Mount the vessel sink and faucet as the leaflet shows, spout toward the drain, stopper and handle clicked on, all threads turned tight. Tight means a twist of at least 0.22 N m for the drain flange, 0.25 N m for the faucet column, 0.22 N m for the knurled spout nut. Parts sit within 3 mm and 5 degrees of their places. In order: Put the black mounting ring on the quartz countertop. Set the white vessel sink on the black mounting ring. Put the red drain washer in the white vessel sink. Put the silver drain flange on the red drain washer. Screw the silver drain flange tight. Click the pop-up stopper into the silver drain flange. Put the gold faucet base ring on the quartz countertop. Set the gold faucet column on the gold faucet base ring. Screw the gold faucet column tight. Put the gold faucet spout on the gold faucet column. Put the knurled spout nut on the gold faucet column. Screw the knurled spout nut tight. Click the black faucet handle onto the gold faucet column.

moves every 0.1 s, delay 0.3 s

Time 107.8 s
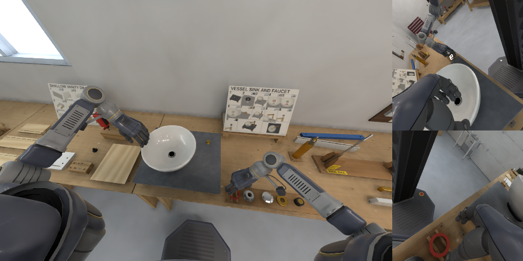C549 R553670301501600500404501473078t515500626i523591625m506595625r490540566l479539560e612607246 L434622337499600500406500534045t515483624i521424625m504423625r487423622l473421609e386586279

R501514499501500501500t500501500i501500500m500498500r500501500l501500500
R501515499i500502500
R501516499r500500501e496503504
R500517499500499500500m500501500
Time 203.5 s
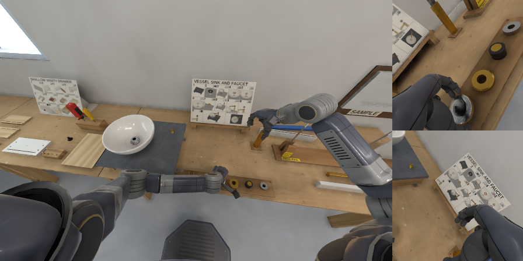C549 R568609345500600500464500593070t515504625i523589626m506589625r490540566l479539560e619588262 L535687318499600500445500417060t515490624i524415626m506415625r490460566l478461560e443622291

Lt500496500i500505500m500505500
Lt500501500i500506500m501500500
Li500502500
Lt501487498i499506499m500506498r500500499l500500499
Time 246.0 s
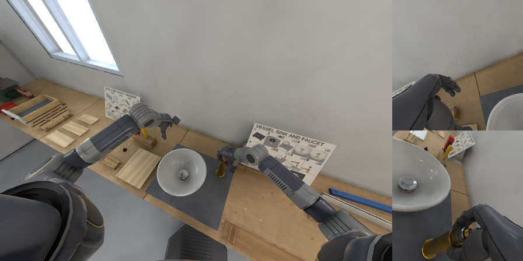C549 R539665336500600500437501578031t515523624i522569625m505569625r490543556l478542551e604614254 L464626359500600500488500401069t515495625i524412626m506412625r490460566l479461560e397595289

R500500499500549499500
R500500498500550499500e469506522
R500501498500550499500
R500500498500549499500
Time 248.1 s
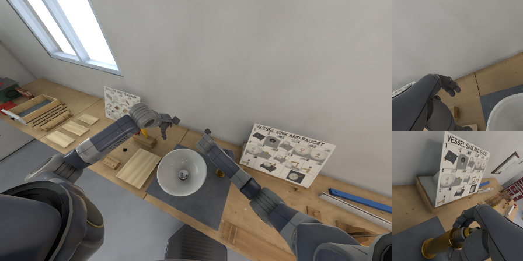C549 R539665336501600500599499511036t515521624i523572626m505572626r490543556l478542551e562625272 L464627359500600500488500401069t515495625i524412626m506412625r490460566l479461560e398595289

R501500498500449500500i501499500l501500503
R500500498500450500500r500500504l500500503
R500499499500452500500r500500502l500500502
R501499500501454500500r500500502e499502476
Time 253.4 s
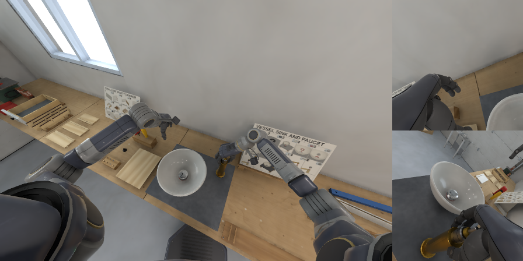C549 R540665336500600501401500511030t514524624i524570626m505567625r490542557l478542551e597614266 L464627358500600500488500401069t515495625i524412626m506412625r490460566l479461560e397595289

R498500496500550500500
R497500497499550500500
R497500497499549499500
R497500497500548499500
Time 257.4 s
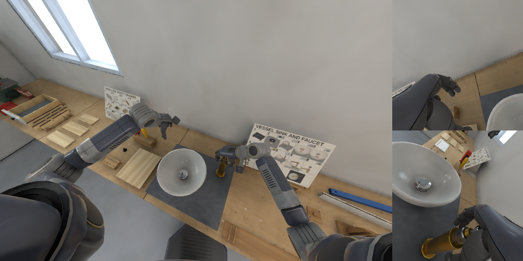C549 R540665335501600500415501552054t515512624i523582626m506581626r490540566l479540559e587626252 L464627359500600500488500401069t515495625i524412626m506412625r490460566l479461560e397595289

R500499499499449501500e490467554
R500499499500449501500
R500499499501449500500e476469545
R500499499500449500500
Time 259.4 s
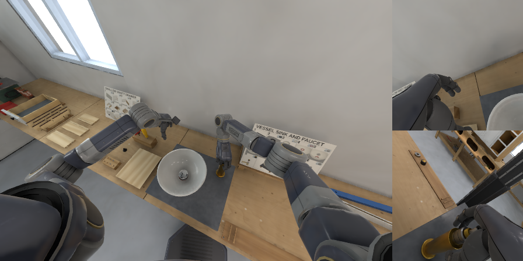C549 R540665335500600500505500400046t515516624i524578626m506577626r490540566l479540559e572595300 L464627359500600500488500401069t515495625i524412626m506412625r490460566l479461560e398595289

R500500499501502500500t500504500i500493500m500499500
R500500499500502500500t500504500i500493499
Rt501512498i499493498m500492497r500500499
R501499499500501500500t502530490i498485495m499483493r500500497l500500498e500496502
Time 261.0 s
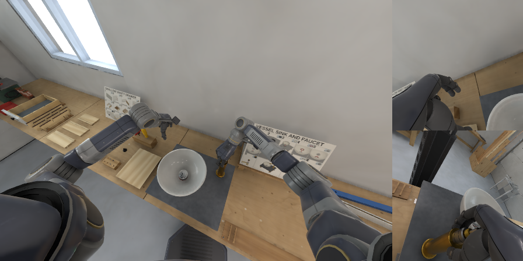C549 R540665335500600500425500434031t515523624i524569626m505570625r490540558l479540553e587604287 L464627359500600500488500401069t515495625i524412626m506412625r490460566l479461560e397595289

R501500498500551499500r499502499
R501500498500550499500t505540483i497478492m499478491e489526453
R500500499500550500500t505537485i496479493m500479491
R500500499500551500500t506542482i496476492m499477490
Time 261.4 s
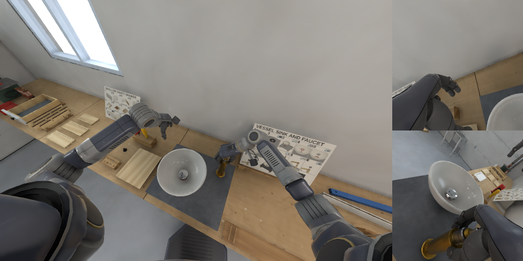C549 R540665335500600500401500515031t515523624i525569626m506570626r490541556l478542551e594616266 L464626359500600500488500401069t515495625i524412626m506412625r490460566l479461560e398595289

R500500499500551500500t507546478i496474490m498475489
R501500499500551499500
R501499499500549499500
R500499498500546499500t507546477
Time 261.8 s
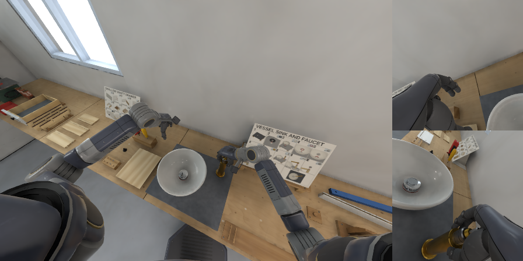C549 R539665336500600500440500580031t515523624i525568626m505569625r490543556l478542551e583628246 L464626359500600500488500401069t515495625i524412626m506412625r490460566l479461560e397595289

R500500498499544499500i494474490
R501500498499545499500
R501500498499547499500e515492543
R501500498500549499500
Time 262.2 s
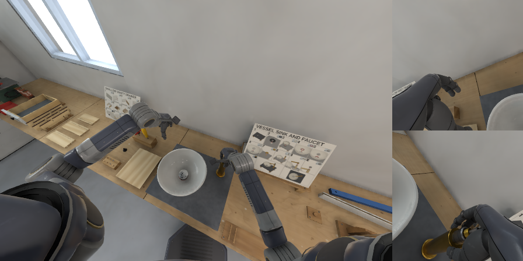C549 R540665336500600500500500600030t515523624i526568626m503568625r490543556l478542551e566634238 L464626359500600500488500401069t515495625i524412626m506412625r490460566l479461560e398595289

R501499499500550499500t503546478i497472489m503477489
R501499499500551500500
R501499499500548500500e482485544
R500499499500538500500
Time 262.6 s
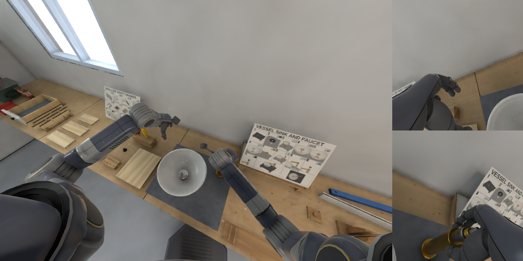C549 R540665335500600500572499570030t518524624i523569626m503567625r490543556l478542551e569631253 L464627359500600500488500401069t515495625i524412626m506412625r490460566l479461560e398595289

R500499499500526500500
R501498499500513500500
R501498498
hold
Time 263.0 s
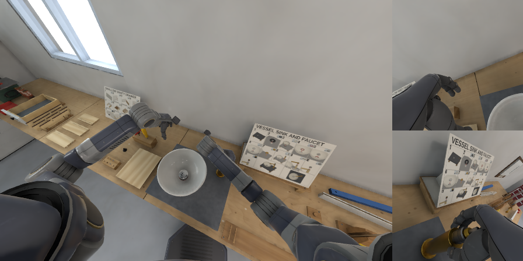C549 R540665335501600500598499517030t514524624i527568625m507569626r490543556l478542551e562626271 L464627359500600500488500401069t515495625i524412626m506412625r490460566l479461560e398595289

hold
R501499498t505532488i495482494m499483493
R501499498500499501500t501508499i498496499m500496499
R501499498500498501500t500499500i500501500m500501500
R501500498500496500500t500498500i500502500m500502500
R500500499501488500500t500498499i500503500m500503500
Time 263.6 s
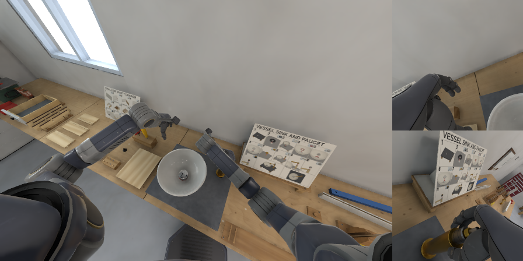C549 R540665335501600500600499506030t514524624i527568625m507570626r490543556l478542551e560625273 L464627358500600500488500401069t515495625i524412626m506412625r490460566l479461560e398595289

R500500499500478500500t500495500i500505500m500505500r500500501l500500501
R501500499500465500500t500489499i499513499m500513499r500499504l500498503
R502500499500454500500t501491500i498510499m499511499l501497504e522512462
R501500498500449500500t501496501i497506500m499504500r500498506l501499503
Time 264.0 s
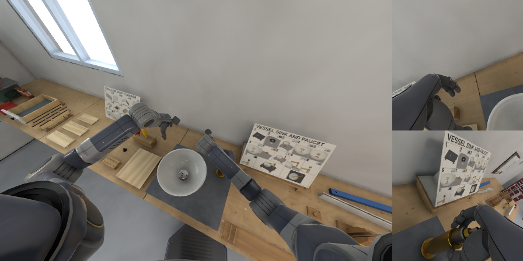C549 R540665335500600500599500515036t514520624i527571626m507572626r490543556l478542551e562626271 L464627359500600500488500401069t515495625i524412626m506412625r490460566l479461560e398595289

R500500497500449501500t501500501i498500500m499499500r500500504l501498503
R500500498500451501500r500500504l501498503
R500499499500454500500m500499500r500500502l501499503e492506463
R500499500501455500500r500500502
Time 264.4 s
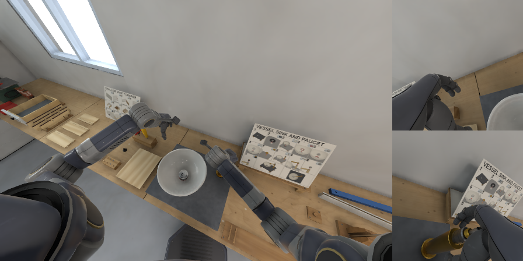C549 R540666335500600500570500572057t515511624i525582625m507584625r490541560l478540555e569631255 L464627359500600500488500401069t515495625i524412626m506412625r490460566l479461560e398595289

R501499500501456500500r500500502
R502500499501455500500l500500501e523496504
R502500499500451500500r500499501
R503500498500449500500l500500501
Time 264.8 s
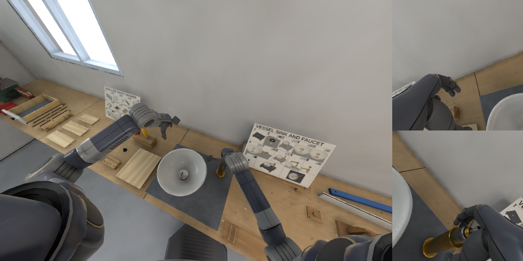C549 R539665336500600499506501600055t515512625i524581625m506582625r490541564l479538558e566634239 L464627359500600500488500401069t515495625i524412626m506412625r490460566l479461560e398595290

R502500498499448500500
R502501498499448500500
R501499499500449500500
R500498499500449501500
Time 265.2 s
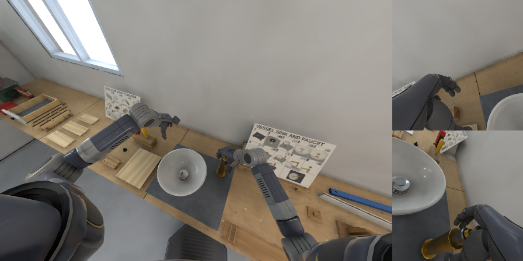C549 R540665336501600500438500578055t515512625i524581625m506581625r490540566l479538559e582629245 L464626359500600500488500401069t515495625i524412626m506412625r490460566l479461560e398595290

R499498499499448501500
R499498500500448500500
R500499500500449500500
R500499499500449500500
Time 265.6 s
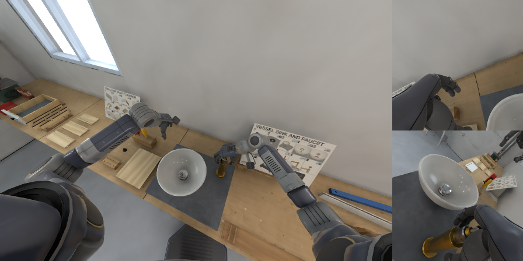C549 R540666335501600500401501512054t515512625i524581625m506581625r490540566l479538559e594617264 L464626359500600500488500401069t515495625i524412626m506412625r490460566l479461560e397595289

R500499498500449500500e472471543
R500499498500449500500
R500499499500449500500
R500499499500454500500
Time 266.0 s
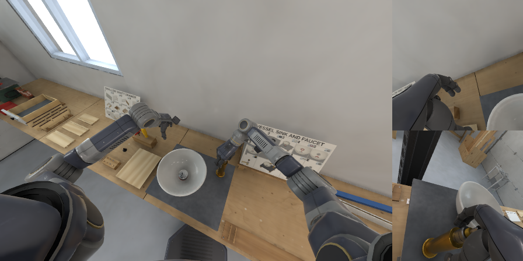C549 R540665335501600500421501438054t515512625i524581625m506581625r490540566l479538559e588605286 L464626359500600500488500401069t515495625i524412626m506412625r490460566l479461560e397595289

R501499499500464500500
R501499498500476500500
R501499499500489500500
hold
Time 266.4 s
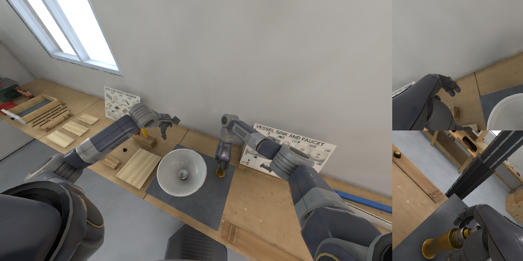C549 R540665335501600500485501401054t515512625i524581625m506581625r490540566l479539559e575596298 L464627358500600500488500401069t515495625i524412626m506412625r490460566l479461560e398595289

hold
R501500498
R501500498500501500500t500505500i500495501m500495500
hold
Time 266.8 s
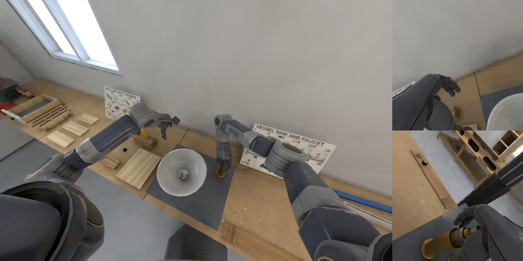C549 R540665335500600500507500400054t515512625i524581625m506581625r490540566l479538559e572595300 L464627358500600500488500401069t515495625i524412626m506412625r490460566l479461560e398595289

R500500498500502500500t500505500i500495500m500495500
Rt500504500i500494500m500495500
R501499499500502500500t500504500i500494500m500495500
R501499499t500504500i500494500m500495500
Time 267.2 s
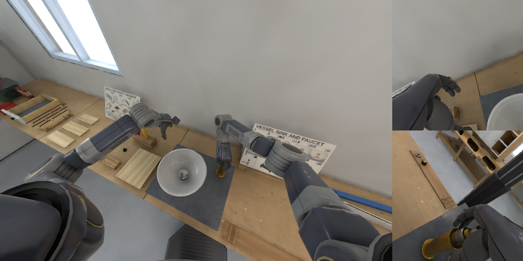C549 R540665335501600500506500400046t515516625i524577626m506577625r490540566l479538559e572595300 L464627359500600500488500401069t515495625i524412626m506412625r490460566l479461560e398595289

R501499498500501500500t500505500i500494500m500495500
R500499498500502500500t500505500i500498500m500499500
Rt500508499i499495499m500497499
R501500499501502500500t502527492i498486496m499488495r500500498l500501498
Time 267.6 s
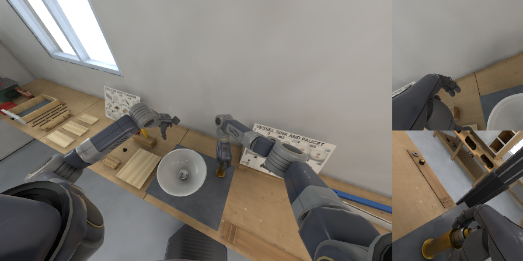C549 R540665335501600500503500400036t515520625i524571626m506572626r490540566l479539559e572595300 L464627359500600500488500401069t515495625i524412626m506412625r490460566l479461560e398595289

Rt505542482i497477492m499479491r500500497l501500497
R500499498500501501500t506547477i496474490m499476489r500500497l501501497
R500499498500506501500t507547477i496473490m499475489r500500497l501501497e502498501
R500499498500516500500r500500497
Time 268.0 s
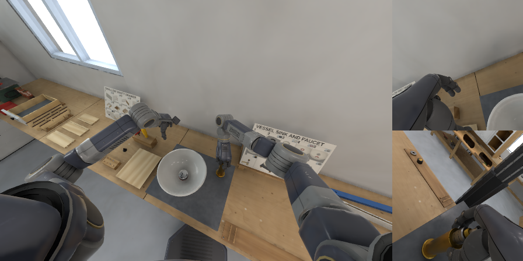C549 R540665335501600500500500400032t514523624i524569626m506570625r490540565l478539558e572595300 L464627359500600500488500401069t515495625i524412626m506412625r490460566l479461560e397595289

R500499498500528500500r500500497l500500498
R500499498500540500500i496473490r500500497l500500498
R500499498501548500500e531516476
R500499498501550500500t504547477r500501497l500501498
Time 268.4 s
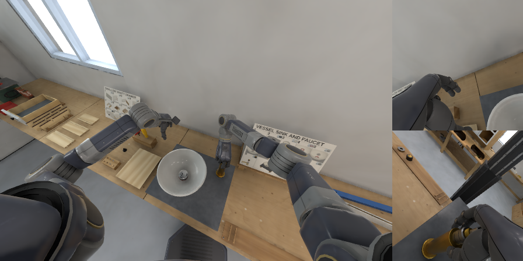C549 R540665335501600500483500401030t516524624i525569625m503569625r490540561l479540555e574595299 L464627358500600500488500401069t515495625i524412626m506412625r490460566l479461560e397595289

R500499498500550501500
R500499498500551501500
R500499499500551500500r500501499l500501499e519526454
R500500499500551499500
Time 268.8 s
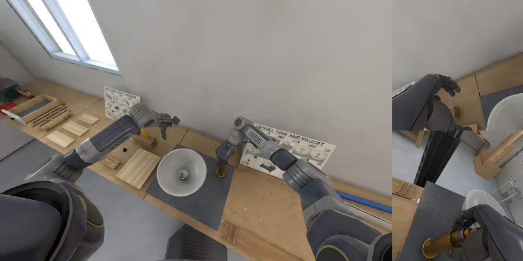C549 R540666335501600500423501437030t516524624i525568625m503569625r490541558l478540552e586603288 L464627358500600500488500401069t515495625i524412626m506412625r490460566l479461560e397595289

R500500499500551500500
R500500499500550500500r500501499
R500500499500550500500
R500500499500551500500
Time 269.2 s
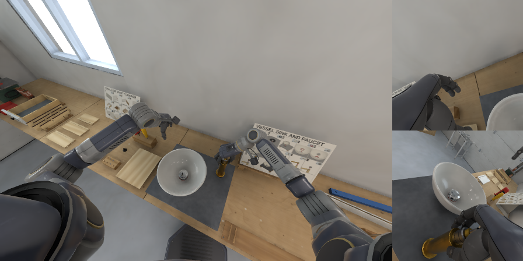C549 R540665335501600500400501510030t515524624i525568625m503569625r490542557l478542551e595615268 L464626359500600500488500401069t515495625i524412626m506412625r490460566l479461560e397595289

R500500499500551500500
R501499499500551499500
R501499499500550499500
R501499499500548499500
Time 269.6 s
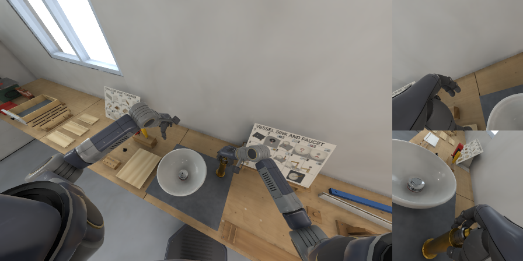C549 R539665335500600500435500576030t515524624i525568625m503569625r490542556l478542551e586627248 L464626359500600500488500401069t515495625i524412626m506412625r490460566l479461560e397595289

R501500499500546499500
R502500498500546499500t504547477i495472489e510496525
R502500498500547499500
R503500498500549499500
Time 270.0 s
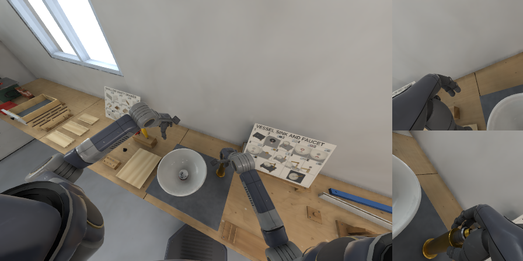C549 R540665335500600500504500600030t515524624i525568625m503569625r490542556l478542551e567634238 L464626359500600500488500401069t515495625i524412626m506412625r490460566l479461560e398595289

R503499498499550499500
R503499498499551499500
R502499498499550499500
R502498497499541499500e482485537
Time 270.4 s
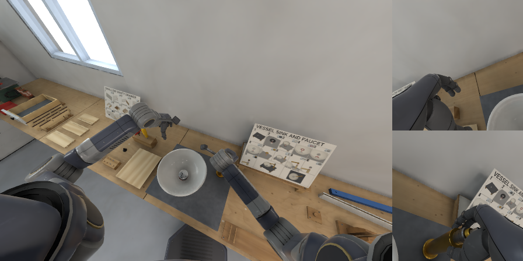C549 R539665335499600501569500572030t515524624i524569626m502569625r490542556l478542551e570632251 L464627359500600500488500401069t515495625i524412626m506412625r490460566l479461560e398595289

R502498497499529499500
R501498496499516500500
R501498496
hold
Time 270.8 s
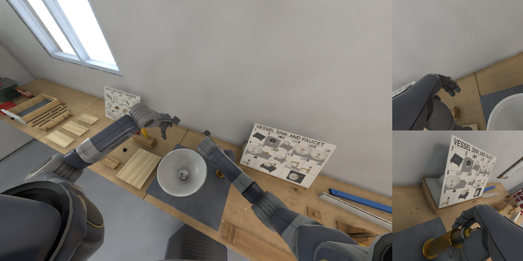C549 R540666335500600501599500515030t515524624i523569626m502569625r490542556l478542551e563626270 L464627358500600500488500401069t515495625i524412626m506412625r490460566l479461560e398595289

Rt503547477m503476489
Rt501537485i497478493m503480492
Rt500513497i499492498m501493498
R501499497499498500500t500499500i500501500m498500500
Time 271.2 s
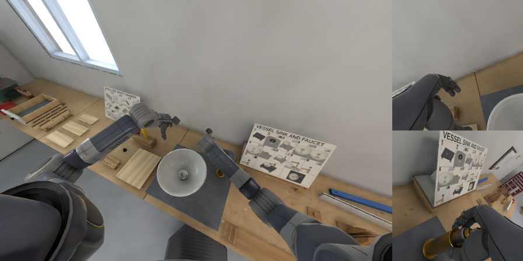C549 R540666335500600501600500506030t515524624i523569626m502569625r490542556l478542551e561625272 L464627358500600500488500401069t515495625i524412626m506412625r490460566l479461560e398595288

Rt500498500i499502500m498502500
R500499497499496500500t500498500i499503500m499503500
R500500498499488500500t500497500i499504500m498504500
R501500499499478500500t500489499i500511499m500512500r500500503l500499504
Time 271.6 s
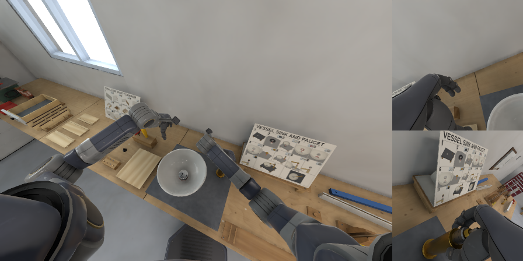C549 R540666335500600501600500507034t515521625i524570626m504570625r490542556l478542551e561625272 L464627358500600500488500401069t515495625i524412626m506412625r490460566l479461560e398595289

R501500500500465500500t500491500i500512499m502510500r500499504l500499503
R501500499500455500500t500495500i500506500m503505500r500498507l501498506e521512465
R501500498500451500500m503500500r500499504l500499503
R500500498500451500500i500498500r500500503l500500503
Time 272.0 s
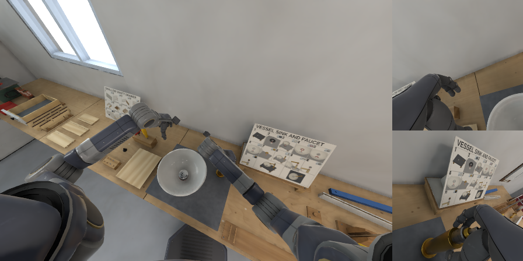C549 R540666335500600500595500531050t515514624i523579625m502579626r490542558l478541553e564626269 L464627359500600500488500401069t515495625i524412626m506412625r490460566l479461560e398595289

R500499498500452500500m501500500r500500502l500500502
R500499499500453500500e493506461
R500499500501455500500r500500502
R501500500501455500500r500500502l501500501e504500487
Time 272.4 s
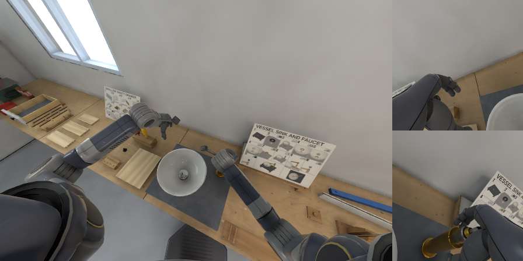C549 R539666335500600499549500587055t515512624i523582625m506581625r490541563l478540557e570632251 L464626359500600500488500401069t515495625i524412626m506412625r490460566l479461560e397595289

R502500499500453500500
R503500499500452500500r500499501
R503500498500451500500
R503500498499450500500
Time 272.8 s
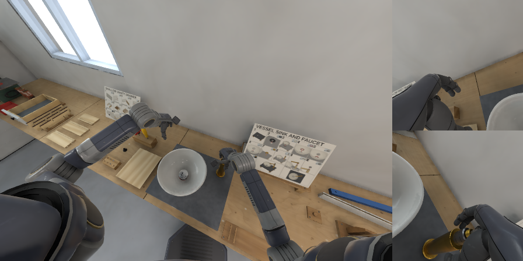C549 R539666336501600500482500598055t515512624i523581625m506581625r490541566l479539559e568634238 L464627359500600500488500401069t515495625i524412626m506412625r490460566l479461560e398595290

R502500498499449500500
R501499499499450500500
R500498500499450501500
R500498500500450501500
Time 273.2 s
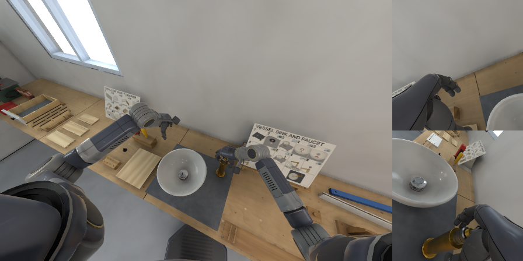C549 R539666335501600500420501560055t515512624i523581625m506581625r490540566l479539559e587626248 L464627359500600500488500401069t515495625i524412626m506412625r490460566l479461560e397595289

R500498500500450501500
R500499499500450500500e487470551
R500499499500450500500
R500499499500450500500
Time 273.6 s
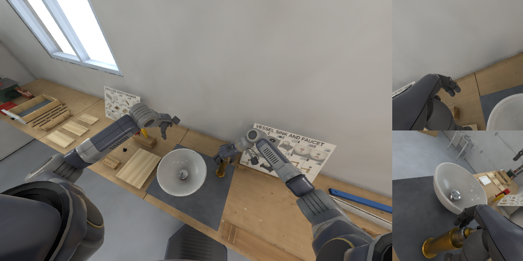C549 R540666335501600500400501498055t515512624i523581625m506581625r490540566l479539559e595614269 L464627359500600500488500401069t515495625i524412626m506412625r490460566l479461560e397595289

R499498499500457500500
R500499499500468500500
R501499498500480500500
hold
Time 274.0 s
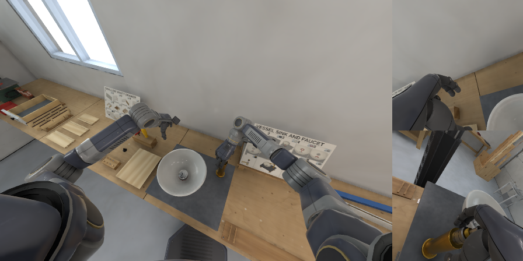C549 R539666335501600500436500424055t515512624i523581625m506581625r490540566l479539559e586602289 L464627358500600500488500401069t515495625i524412626m506412625r490460566l479461560e397595289

hold
R501500499500500500500
R501500499
Rt500501500i500499500m500499500
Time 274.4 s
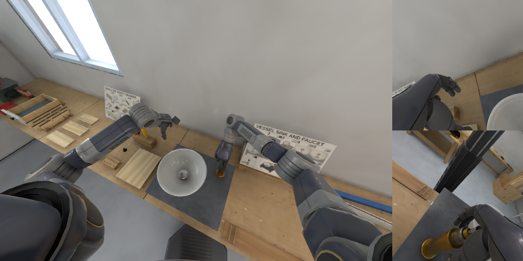C549 R540665335501600500456500410055t515512624i523581625m506581625r490540566l479539559e580598295 L464627358500600500488500401069t515495625i524412626m506412625r490460566l479461560e398595289

Rt500505500i500495500m500495500e500497502
R500500498500501500500
R501499498501502500500t500505500i500495500m500495500
R501499498501502500500t500504500i500495500m500495500
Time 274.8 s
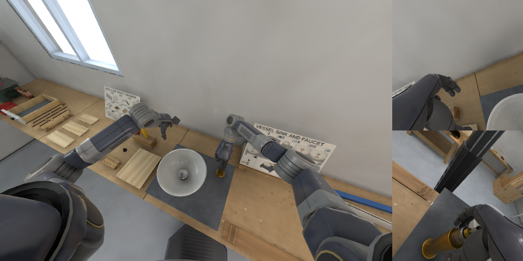C549 R540666335500600500456500410054t515512624i523581625m506581625r490540566l479539559e580598295 L464627359500600500488500401069t515495625i524412626m506412625r490460566l479461560e397595289

R501500499500502500500t500504500i500495500m500495500
R500500499t500504500i500496500m500495500
R500499499500501500500t500504500i500496500m500495500
R500499499500502500500t500504500i500495500m501500500
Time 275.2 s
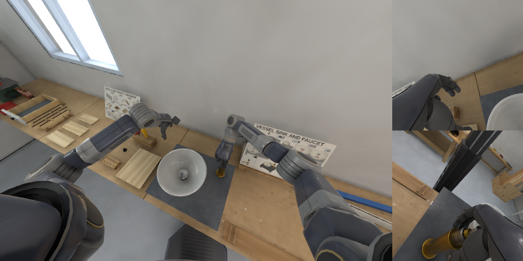C549 R540665335501600500454501411041t515518625i523574625m506574625r490540566l479539559e581598295 L464626359500600500488500401069t515495625i524412626m506412625r490460566l479461560e397595289

Rt500510498i500496499m500495498r500500499
R501500499500502500500t502528491i499487496m499485494r500500497l500500498
Rt504542482i498480493m499478490
R500499498500501500500t503533488i498483495m499482493r500500497l501500497
